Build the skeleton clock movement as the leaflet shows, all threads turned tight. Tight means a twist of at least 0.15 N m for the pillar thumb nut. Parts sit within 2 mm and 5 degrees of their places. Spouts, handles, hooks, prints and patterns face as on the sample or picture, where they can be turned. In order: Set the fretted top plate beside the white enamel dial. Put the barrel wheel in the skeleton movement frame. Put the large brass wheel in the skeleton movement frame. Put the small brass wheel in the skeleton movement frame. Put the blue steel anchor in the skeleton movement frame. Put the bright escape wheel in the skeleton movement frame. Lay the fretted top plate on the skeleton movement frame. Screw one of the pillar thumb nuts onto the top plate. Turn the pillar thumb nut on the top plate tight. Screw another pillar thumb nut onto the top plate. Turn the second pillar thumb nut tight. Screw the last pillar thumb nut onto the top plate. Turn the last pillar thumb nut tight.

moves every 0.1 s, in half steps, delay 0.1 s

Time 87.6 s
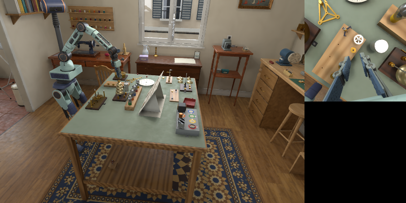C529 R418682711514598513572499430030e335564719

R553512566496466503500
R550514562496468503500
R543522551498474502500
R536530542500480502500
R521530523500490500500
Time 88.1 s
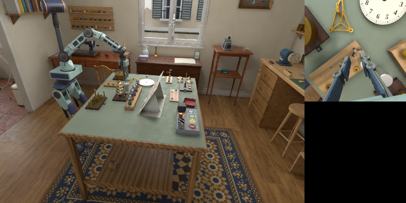C529 R431686727507599514589500454030e347576724

R509526511
R502514502
R500504500
hold
hold
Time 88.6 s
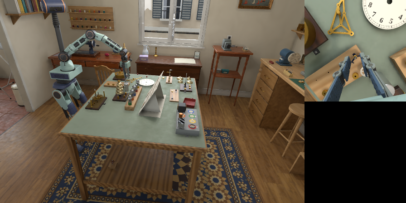C529 R433691729507599514590500456030e351581725

R500502502500498500500
R500506502
R500508502500498498500
R500510502
R500510502
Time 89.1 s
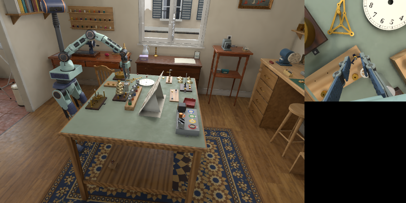C529 R433692730507599514591499458030e351581725

R500512500
R500512500
R500512498
R500512500
R500512500
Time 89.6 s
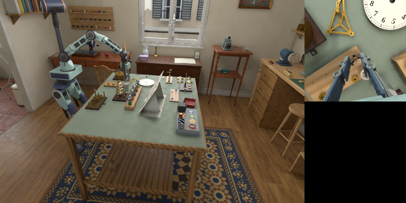C529 R433695730507599514591499457030e352583725

R500510500
R500510500
R500508500
hold
hold
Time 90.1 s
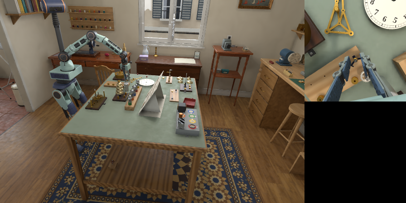C529 R433698730508599514590499457030e353584725

R498502500500500502470
hold
hold
hold
hold
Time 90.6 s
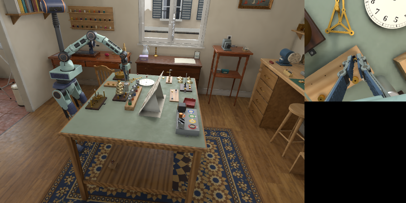C529 R433698730507599514591500458012e353584725

hold
R502500500
R502492500
R502478500
R500456500
R500438498
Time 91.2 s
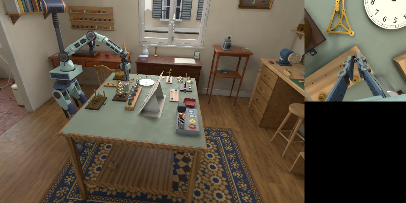C529 R433696730506599514590500457011e352583725

R495418495e472464504
R490408487500502500500e466460502
R481422474500518500500
R470448459500536500500
R461470449500548500500
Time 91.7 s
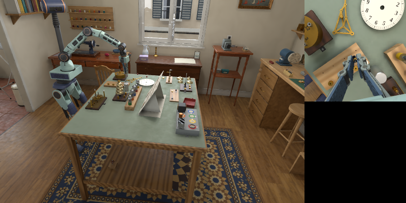C529 R431675727508599514588499452011e344573725

R456482443500552502500
R452488438500554502500
R449490434500554500500
R449490432498554500500
R451490432498554502500
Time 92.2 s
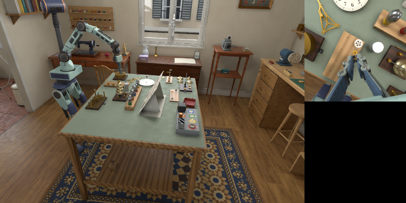C529 R418670711514599509555500417011e332562724

R451492434498554502500
R451492434500552502500
R453492432500554500500
R455492431498554500500e480488505
R457494433498552502500
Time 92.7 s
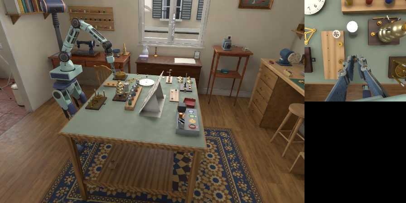C529 R405667692516599501507500400011e323556722

R461494432498552500500
R460496427498554500500
R460496427500554500500
R462498428500552502500
R466498426498554502500
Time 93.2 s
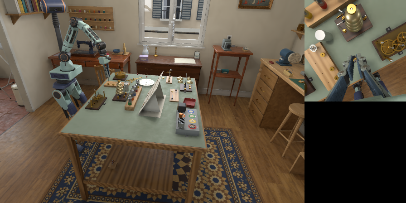C529 R394666673515599493457500409011e320554722

R468498426498554500500
R468498426498552500500
R470498423500554500500e529518494
R472502423500554500500
R473502421498554500500
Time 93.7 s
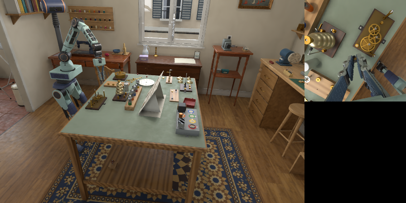C529 R384665652509599487419500442011e325557720

R475502419498552500500
R475502421498552500500
R476502422498552500500
R476502422498552500500
R476504422500554498500
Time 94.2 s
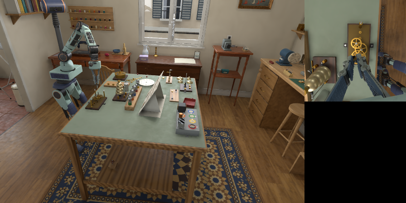C529 R377666630501599484401499489011e336565713

R478510426500554498500
R479518434498550500500e539550459
R485540446498538500500
R488564457498526500500
R490580473
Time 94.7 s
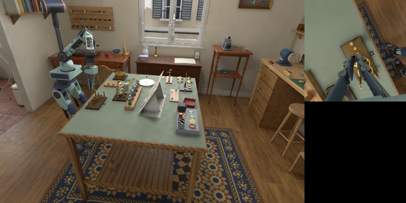C529 R372671612493599486406499535011e346578701

R497582490
R500564500500500498500
R500538502
R498516502
R500506500500500500500
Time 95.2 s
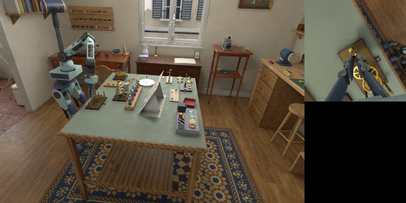C529 R371689608493599486409499541011e350586695

hold
R500500500
hold
R500502502500506502500
R500508502500510502500
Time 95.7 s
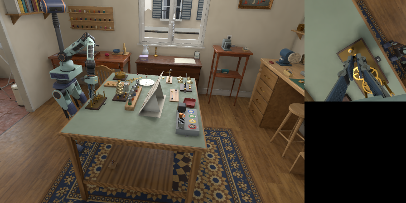C529 R371690608493599486409499541011e351586695

R500510500
R500510500
R500510500
R500510500
R500510500
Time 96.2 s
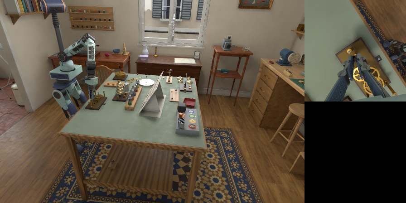C529 R371692608492599486410498545011e352588695

R500510500
R498512500
R498510500
R498506500
hold
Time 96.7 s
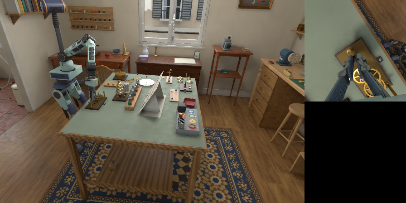C529 R371695608492599486410499544011e352589694

R500502500
hold
R500502500502500500511
hold
hold
hold
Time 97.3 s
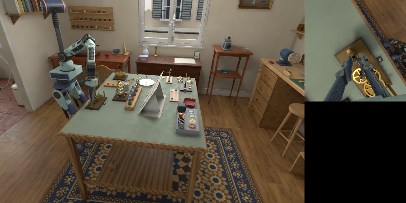C529 R371695608492599487410499544022e352589694

hold
hold
R500490500e505502507
R500474502498500500508e502494512
R506450511
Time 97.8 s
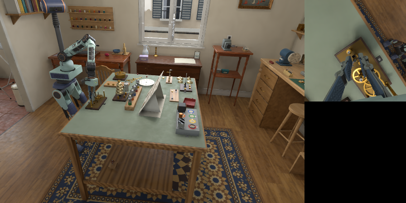C529 R371693608492599487410498544022e353590694

R509432525
R521440552500490500500
R530462577498480502500
R536480592496478503500
R537492596496480501500
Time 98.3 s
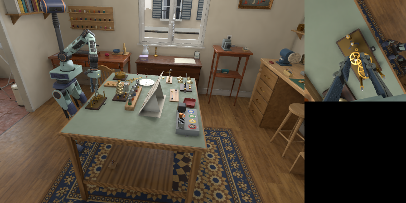C529 R376680622493599484407499536030e349580706

R535498594498480500500
R537498594498480502500e485484573
R537496596496480503500e485488573
R539498598496480501500e481488569
R538498594498480500500e479490559
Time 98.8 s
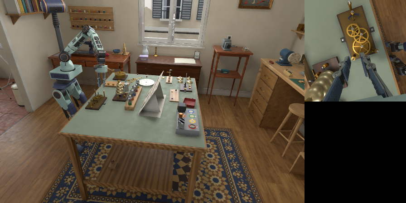C529 R386679648496598479401499517030e344574727

R538500592498478500500e481494555
R544500593498476500500
R544500593498478500500
R548502589498478500500
R550504588498480500500
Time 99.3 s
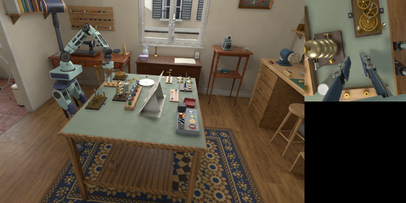C529 R397679674500597476400500496030e339572742

R556506586498482500500
R557508583498482498500
R563510579498482498500
R568510576498482498500e514534530
R572514573498480498500e518538528
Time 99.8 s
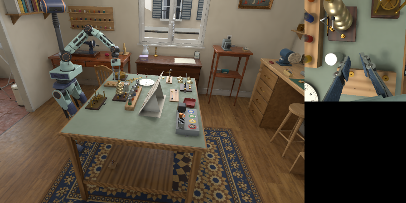C529 R413681696505596474402499479030e339577752

R572518569498480498500
R564524560498482498500
R555534551498484498500
R534534532500490498500
R514528512
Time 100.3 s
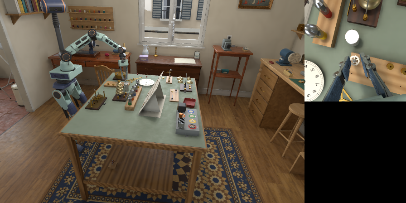C529 R430688713510596472407499463030e345588758

R502516502
hold
R500500500
hold
hold
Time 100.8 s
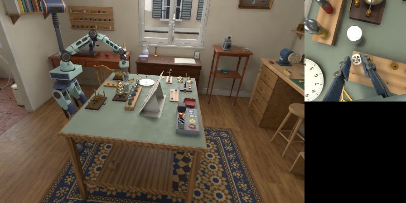C529 R431690714511596473407500463030e346591758

hold
R498500502500496498500
R497502504500492498500
R497506504500492500500
R498510500
R500510498
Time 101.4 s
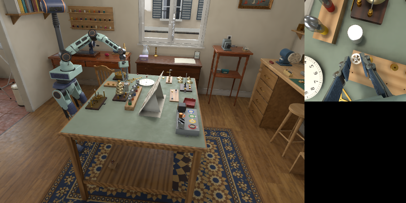C529 R431691715513596474409500459030e345589758

R500510500
R500510500
R500510500
R500510500
R500510500
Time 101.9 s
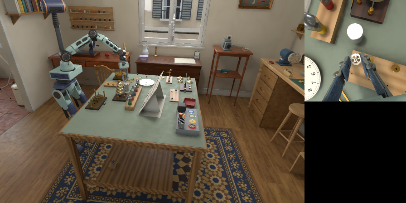C529 R431694715512596474409500458030e346590758

R500510500
R500510500
R500512500
R500512500
R500508500
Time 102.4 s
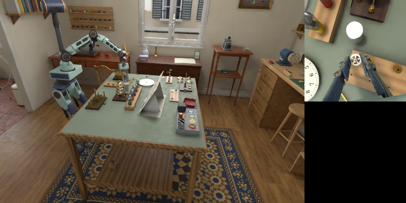C529 R431697715512596474409500458030e347592758

hold
hold
R500502500500500500490
R500502500500500500490
R500502500500500500472
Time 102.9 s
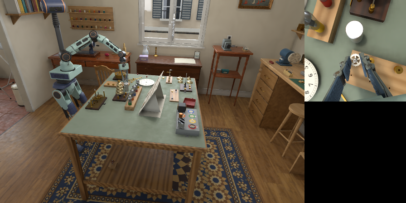C529 R431697715513596474409500458023e347592758

hold
hold
hold
R500496500
R500486500
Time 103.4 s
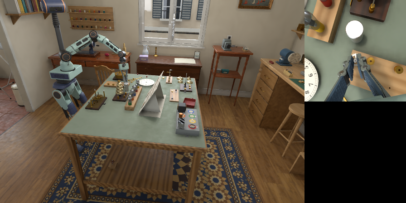C529 R431697715513596474409501458011e347592758

R500466500
R500448500
R498428498
R493410495e473462497
R479410481500502500500
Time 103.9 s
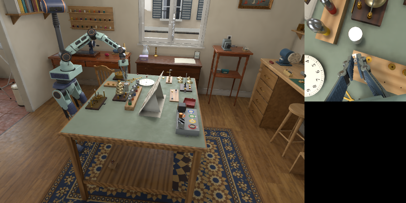C529 R430684714513596474409501458011e344587758

R457426461500504500500
R438448444500506500500
R427468433498508502500
R426482429498510502500
R428488425500510502500
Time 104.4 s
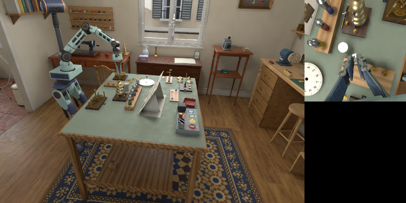C529 R415669701512596473407501463011e333572754

R431490420500508502500
R437490416498506500500e482476472
R442494413498508500500
R446496410500510502500
R452496407500510502500
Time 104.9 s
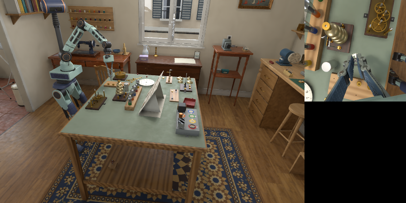C529 R398666678510596472405501470011e327564746

R454498407500510500500
R455500405498508500500
R459500402498508500500
R461502402500508500500
R461500402500508500500e522506451
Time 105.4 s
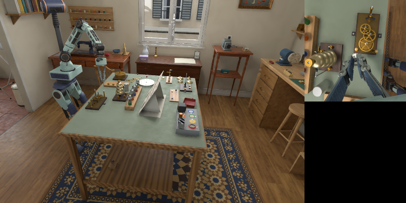C529 R386666652507596472402500478011e328561733

R461500402500508500500
R461502402498510500500
R463510404498510500500
R463522406498508500500
R472542425500506500500
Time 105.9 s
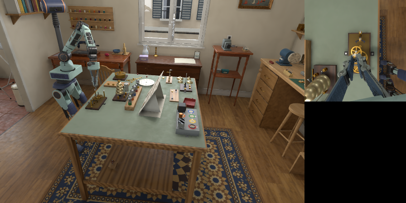C529 R375668625504596471401500486011e334564718

R482566454
R491566479
R497550494
R500526500
R500510502
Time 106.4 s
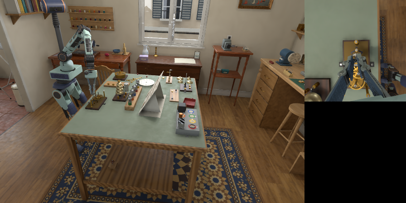C529 R372682616503596471401500488011e340570706

hold
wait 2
R500502500
R498506500498502498500
R498510500
R500510502
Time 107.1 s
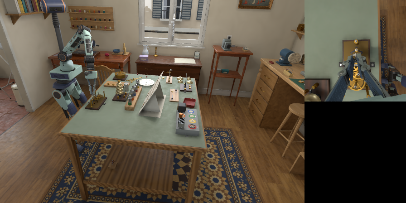C529 R371683616504596471401501489011e341571706

R500510500
R500512500
R500512500
R500510500
R500510500
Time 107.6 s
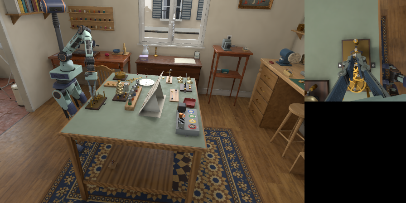C529 R371686616504595470401501489011e342572705

R500512500
R500512500
R500510500
R500510502
R500510502
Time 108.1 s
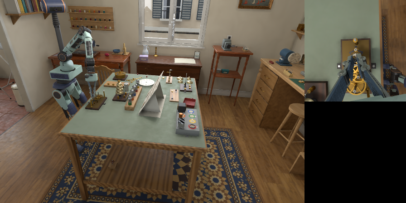C529 R371689616504595470401501489011e343573704

R498510500
R498512500
R500512500
R500512500
R500512500
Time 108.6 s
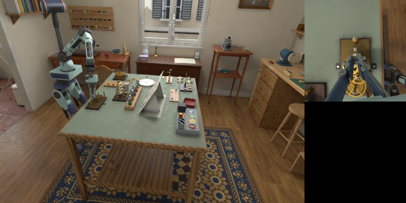C529 R371692616504595470401501489011e343574703

R500510500
R500508500
hold
hold
R500500500
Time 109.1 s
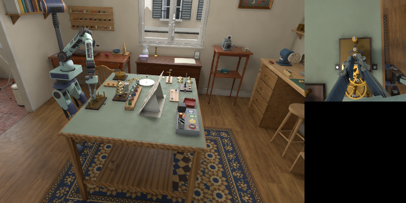C529 R371694616504595470401501489011e344575703

hold
hold
hold
R500500500500500500510
R500500500500500500509
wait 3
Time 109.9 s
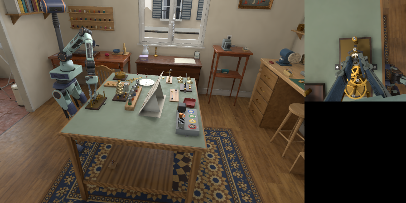C529 R371694616504595470401501489020e344575703

hold
R500490500
R501474504500500500514
R504452514
R508438529500496500500
R516448548500482498500
R521470566500470498500
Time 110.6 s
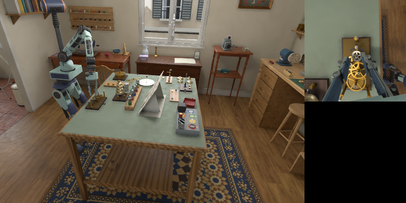C529 R372685619505595470401501488034e340570708

R527492579498466500500
R530502591498466500500
R533506597500466500500
R531506597500464500500
R531506595498464500500
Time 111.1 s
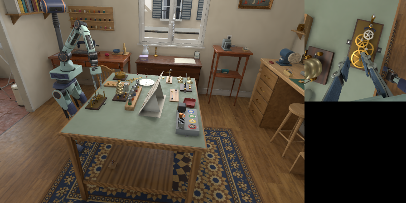C529 R380682642515595472409502458034e330560717

R531506595498466498500
R531506597500466498500
R532506593500466500500
R536506592500464500500
R537508594500464498500
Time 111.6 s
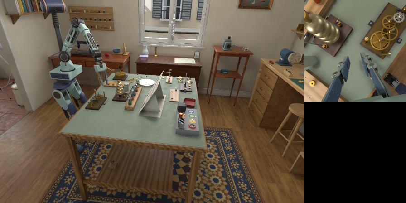C529 R389683670525594477430501428034e322556726

R537508594500464498500
R538508592500464498500
R542510589500464498500e507506519
R542512589500466498500e511508519
R544512591500464498500e513508508
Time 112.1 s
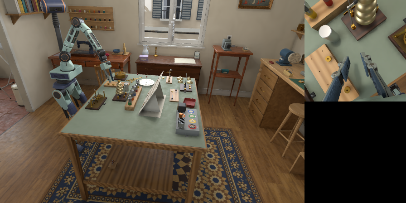C529 R399686693532594485455501411034e322556729

R548510589500464498500e516510502
R547512585502466498500
R548514587502464498500
R549514584502464498500
R551514584502466498500
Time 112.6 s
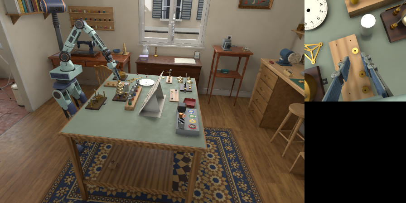C529 R412689718537593496487500401034e327560731

R553516584501466496500
R556516586501464496500
R555516582502464498500
R555516582502464498500
R555516582501466496500
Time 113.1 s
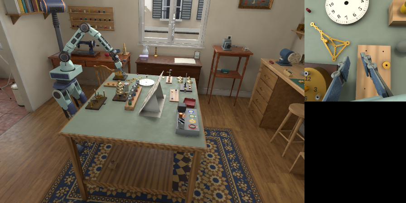C529 R426693741537592509521501402034e337568732

R555516582501466496500
R553518580501464496500
R550520576502464498500
R543526563502472498500
R533532548502480498500e532550512
